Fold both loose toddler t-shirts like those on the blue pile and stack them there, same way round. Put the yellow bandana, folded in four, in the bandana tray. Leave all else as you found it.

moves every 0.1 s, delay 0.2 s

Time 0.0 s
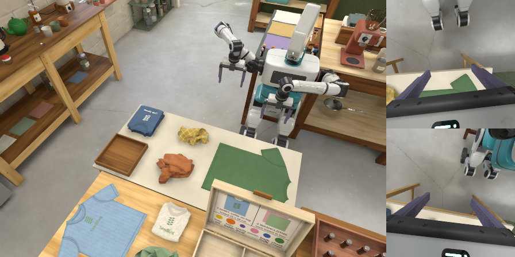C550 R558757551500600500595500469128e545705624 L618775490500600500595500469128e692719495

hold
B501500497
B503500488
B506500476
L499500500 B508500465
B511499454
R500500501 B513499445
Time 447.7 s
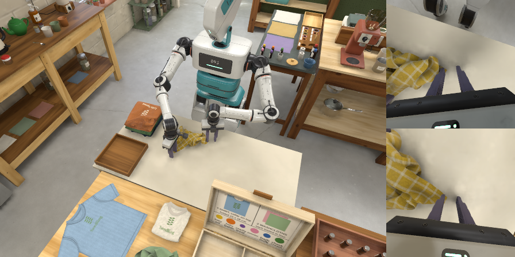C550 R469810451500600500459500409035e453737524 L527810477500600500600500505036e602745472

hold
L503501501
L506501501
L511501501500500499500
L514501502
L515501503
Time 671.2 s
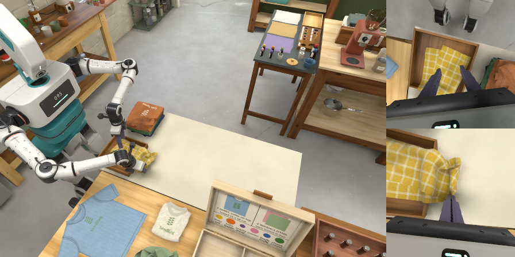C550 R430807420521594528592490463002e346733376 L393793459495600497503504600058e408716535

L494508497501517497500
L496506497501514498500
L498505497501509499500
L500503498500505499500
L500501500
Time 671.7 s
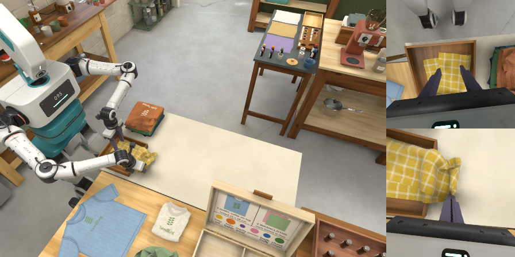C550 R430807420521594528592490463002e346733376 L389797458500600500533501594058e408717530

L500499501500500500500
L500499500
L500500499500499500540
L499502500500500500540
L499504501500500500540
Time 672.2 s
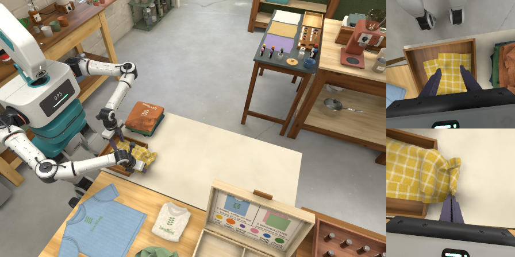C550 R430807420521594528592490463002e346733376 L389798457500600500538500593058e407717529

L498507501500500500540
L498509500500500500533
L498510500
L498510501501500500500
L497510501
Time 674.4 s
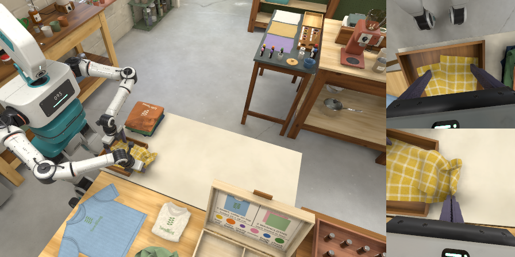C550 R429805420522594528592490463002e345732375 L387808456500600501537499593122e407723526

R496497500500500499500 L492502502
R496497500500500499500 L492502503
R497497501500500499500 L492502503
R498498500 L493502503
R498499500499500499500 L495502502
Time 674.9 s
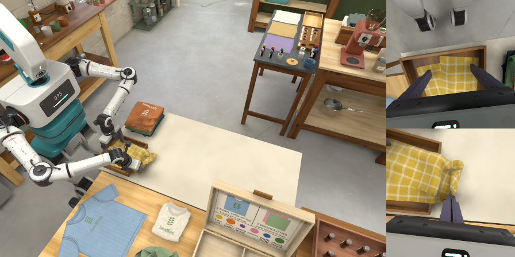C550 R426803420524593528592488463002e342731372 L383808457500600500537500593122e407723526

L497502501
R500499500500500500500 L498502501
hold
hold
hold
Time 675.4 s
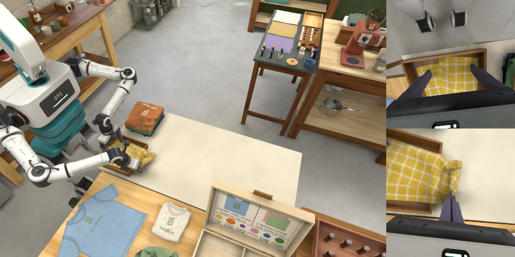C550 R426803420525593527592486463002e341731371 L381808458500600500537500593122e407723526

hold
L498496501
L497489500
L498485499
L499486499499500500500
L500491500
hold
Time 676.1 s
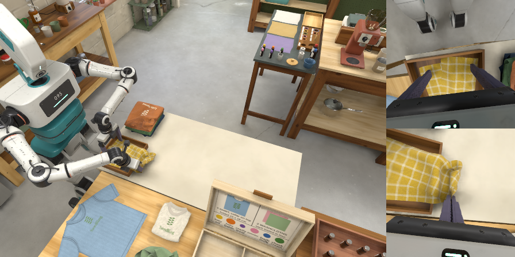C550 R426803420524593527592486463002e341731371 L380805457500600500537500593122e407722526

L500500500
hold
L500500500500500500494
L499501500
L497501499
L495502499
L494502499500500500494
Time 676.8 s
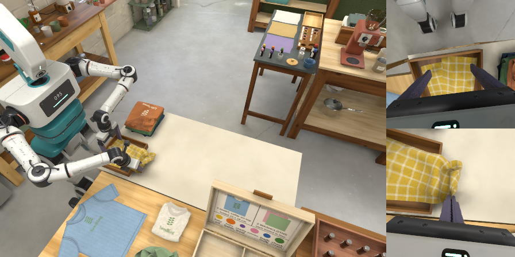C550 R426802420524593527592486463002e341731371 L380802457500600500537500593122e407721526

L494502499
L494502499500500500494
L495502499
L496501499500500500494
hold
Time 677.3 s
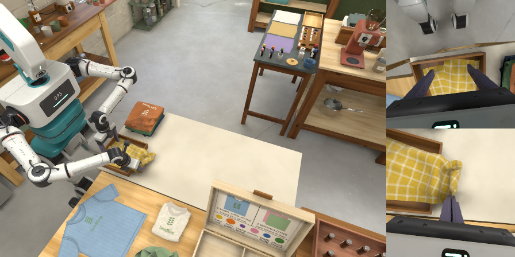C550 R426803420524593527592486463002e341731371 L377803457500600500537500593104e407721524

L499500500500500500494
L500500500
L500500500500500500494
hold
L500500500500500500494
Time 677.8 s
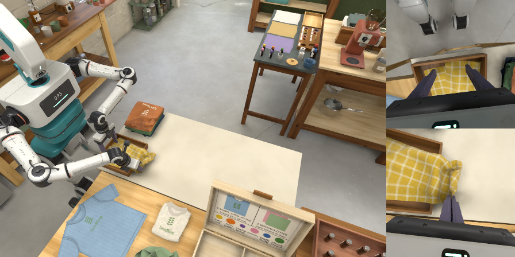C550 R426803420524593527592486463002e341731371 L376804457500600500537500593092e407722524

hold
L500500500500500500494
hold
L500500500500500500494
hold
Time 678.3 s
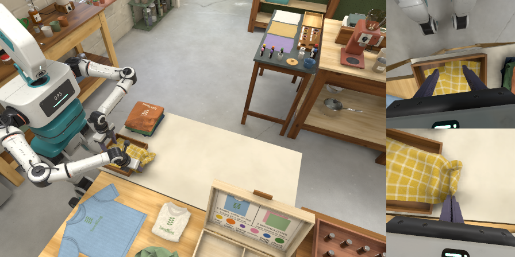C550 R426803420524593527592486463002e341731371 L376804457500600500537500593074e407722524

L500500500500500500494
hold
L500500500500500500494
hold
L500500500500500500494
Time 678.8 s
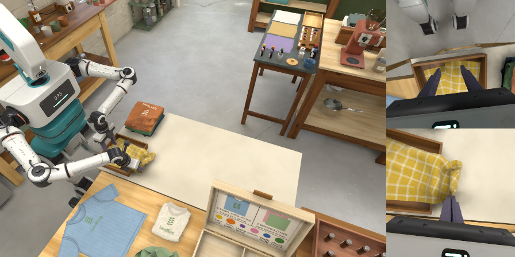C550 R426803420524593527592486463002e341731371 L376804457500600500537500593062e407722524

hold
L500500500500500500494
hold
L500500500500500500494
hold
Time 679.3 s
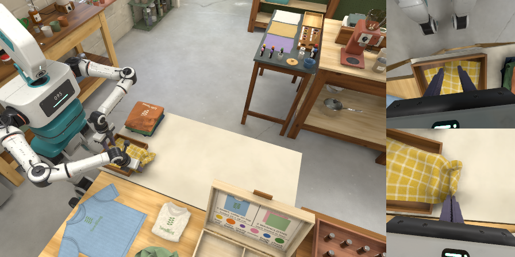C550 R426803420524593527592486463002e341731371 L376804457500600500537500593044e407722524

L500500500500500500494
hold
L500500500500500500494
hold
L500500500500500500494
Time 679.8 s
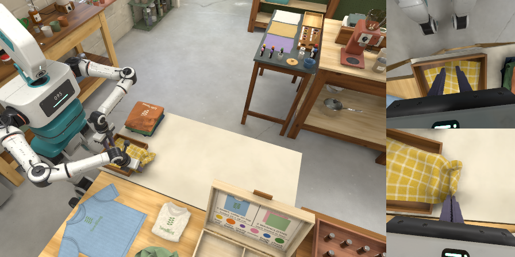C550 R426803420524593527592486463002e341731371 L376804457500600500537500593032e407722524

L500500500500500500481
hold
hold
hold
L500502500
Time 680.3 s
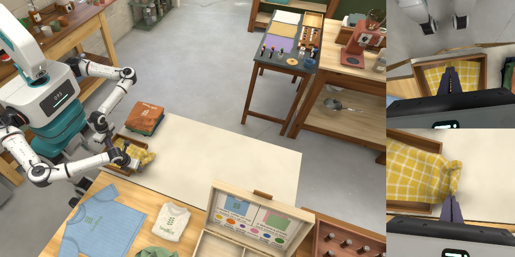C550 R426803420524593527592486463002e341731371 L376804457500600500537500593003e407722524

L500504499
L500506499
L500507499
L499507499
L499507498
L500506498
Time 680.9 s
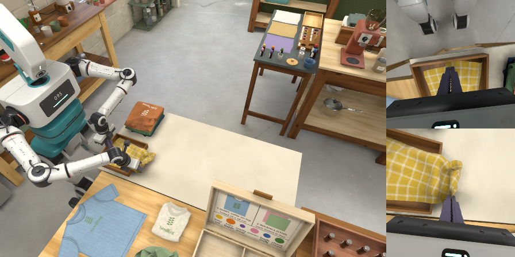C550 R426803420524593527592486463002e341731371 L376806456500600500537500593003e406723523

L500504499
L500502500
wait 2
L500501499
L499501497
L499501494
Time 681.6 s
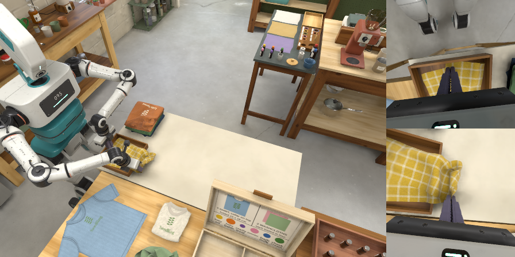C550 R426802420524593527592486463002e341731371 L376808456500600500537500593003e406724522

L499501493
L499501492
L499501492
L499501493
L499501493
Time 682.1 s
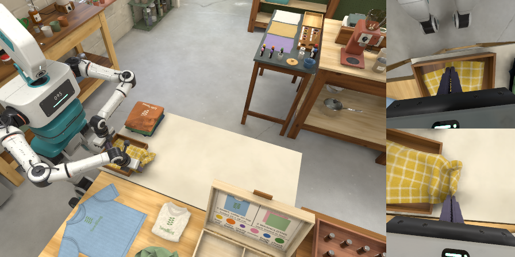C550 R426803420524593527592486463002e341731371 L376808453500600500537500593003e406725520

L499501494
L500501496
L500501498
hold
hold
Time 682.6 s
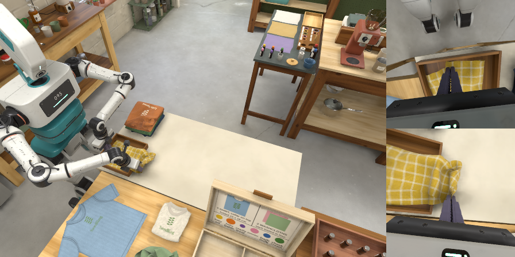C550 R426803420524593527592486463002e341731371 L375808450500600500537500593003e405725517

hold
L501501501
L502501502
L504501504
L505501506
L506501506
L506501506
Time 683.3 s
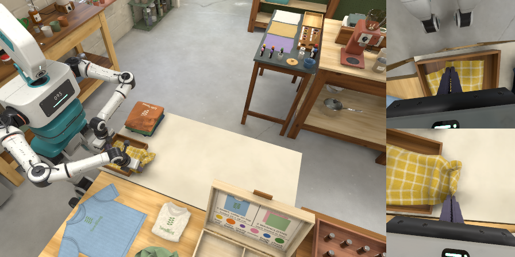C550 R426802420524593527592486463002e341731371 L376808450500600500537500593003e405725518

L505501505
L503501504
L502501503
hold
hold
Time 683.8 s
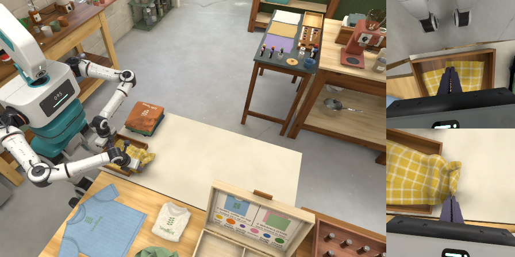C550 R426803420524593527592486463002e341731371 L378808453500600499537500593003e406724521

hold
L500500501
L500498501500500498500
L500495501499501497500
L500492500498501496500
L499493501498501494500
L499496502497501492500
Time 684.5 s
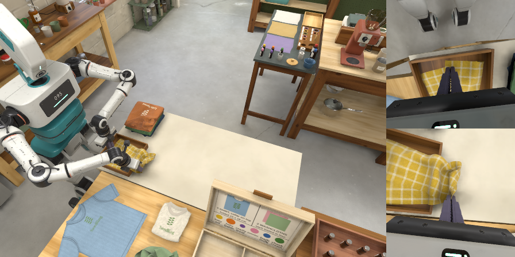C550 R426803420524593527592487463002e341731371 L379808453502600499537500593003e406723521

L498498503497501491500
L498499504496501491500
L498499504496502490500
L498499504497502490500
L499500503497501491500
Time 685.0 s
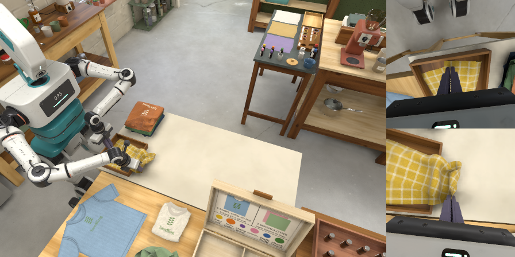C550 R426803420524593527592486463002e341731371 L378805454517598493540500592003e406721520

L500501501497501492500
L500504501498501495500
L500507500
L500507500
L500505500
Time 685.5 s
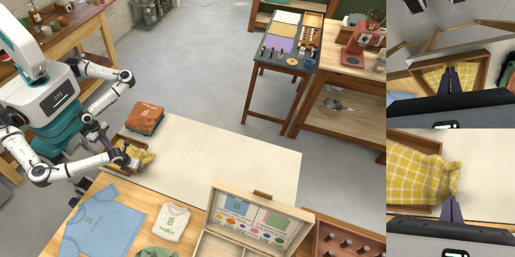C550 R426803420524593527592486463002e341731371 L377805456531594487542498591003e405721517

L500503500
hold
R500501500
hold
hold
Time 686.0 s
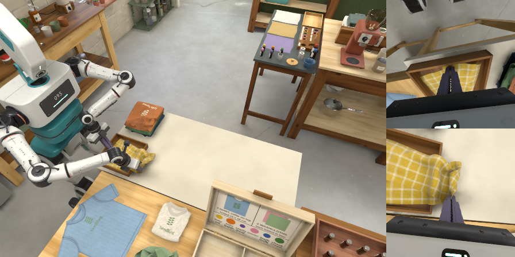C550 R426802420524593527592486463002e341731371 L377807456532594487542498591003e405722517

L500502499
L499502497
L498502494
L497502492
L497502492
L497502492
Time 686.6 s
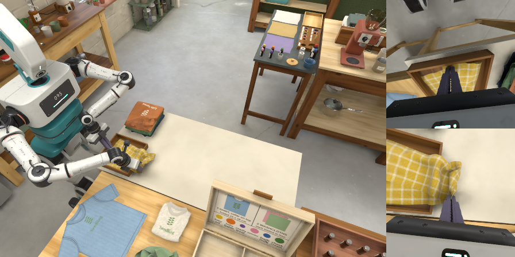C550 R426803420524593527592486463002e341731371 L377807455532594487542498591003e405723516

L497502492
L497502493
L497502494
L498502495
hold
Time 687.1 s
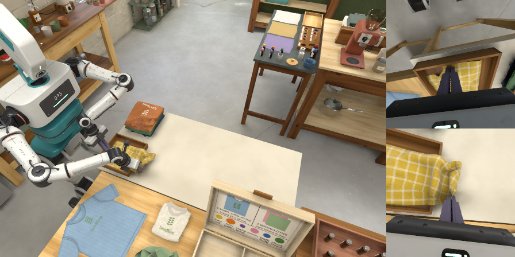C550 R426803420524593527592486463002e341731371 L376807451532594487542498591003e404723512

hold
hold
R500500500 L501502501
L502502503
L504502506
L505502508
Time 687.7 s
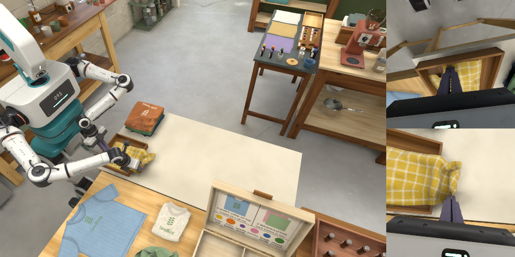C550 R426803420524593527592486463002e341731371 L375807449532594487542498591003e403723511

L506502508
L506502508
L506502508
L506502508
L505502507
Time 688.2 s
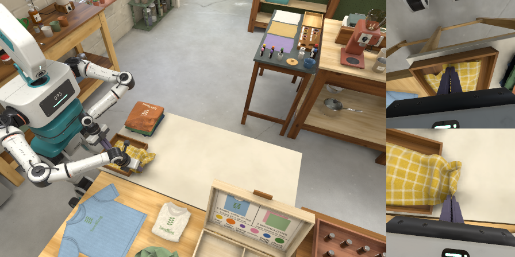C550 R426803420524593527592486463002e341731371 L378807453532594487542499591003e405723515

L504502506
hold
hold
hold
hold
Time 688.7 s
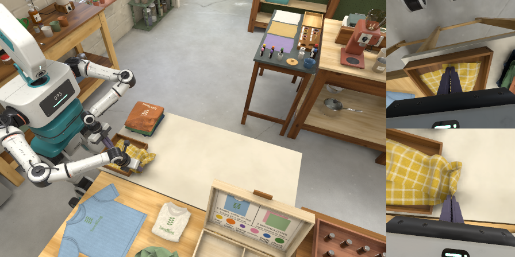C550 R426803420524593527592486463002e341731371 L380807455532594487542499591003e406722518

L501497501502499503500
L500491501503499505500
L500488500502499506500
L500488500502499506500
L500492500
L500497500501500502500
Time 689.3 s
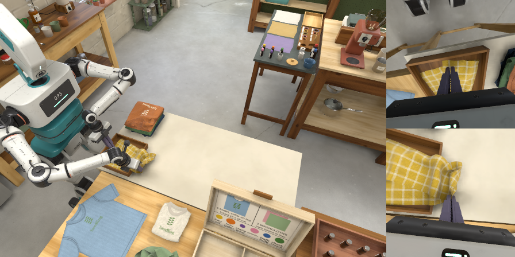C550 R426803420524593527592486463002e341731371 L380804455525596490541499591003e406720520

hold
hold
L501500500499496500537
L501500500499492501500
L501500500499488503500
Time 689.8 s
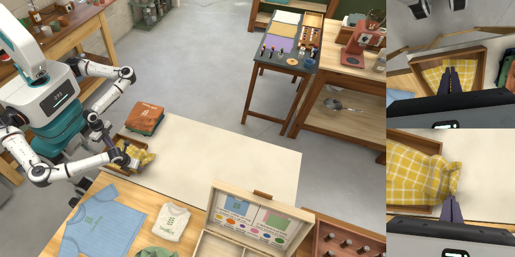C550 R426803420524593527592486463002e341731371 L380802455522597491540499592003e406718521

L500500500499485504500
L500500500499483504500
L501500500499483503500
L501500500499483503500
L501499499499483504500
